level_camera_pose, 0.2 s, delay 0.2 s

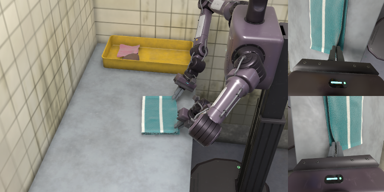R 164 1233 1481, -52 82 -25, -85 -53 1, 4. L 162 1233 1263, -52 81 27, 84 54 -2, 4. Base. Camera 1266, 0 64 77, 100 0 0
R541808620448582475415447501004 L540808566448581527584554498004 B500500500

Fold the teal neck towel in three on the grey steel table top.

R542809620448582475416446501018 L541809566448581527584555498019
